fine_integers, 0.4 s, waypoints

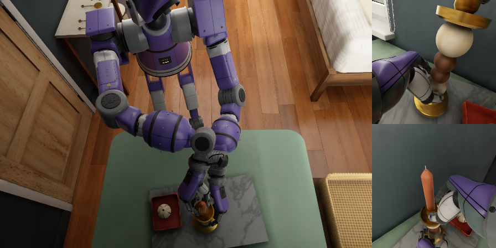R 687 19 1037, 53 23 -82, 40 -92 0, 11, tips 11 29 124, 15 65 126, 7 45 62, -10 43 56. L 691 25 863, 34 -63 -70, -88 -47 -1, 29, tips 16 -16 124, 16 -76 125, 6 -45 63, -10 -43 55. Base. Camera 813 16 1828, -48 1 -88, 19 98 -9
68742,1860,103675,-28188,-5945,-8994,1089,1126,2940,12379,1527,6547,12580,678,4511,6235,-998,4309,5607,69068,2499,86277,22147,-13347,9332,2906,1634,-1629,12406,1647,-7604,12537,627,-4467,6309,-992,-4298,5548,0,0,0

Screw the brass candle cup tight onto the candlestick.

68887,1869,103613,-28604,-4837,-9051,0,2105,4847,11775,1831,4496,11860,678,4516,6233,-997,4317,5610,69177,2489,86191,22150,-13351,9331,1364,1716,-4152,11890,1831,-4924,11852,628,-4469,6300,-987,-4216,5624,8,2,1
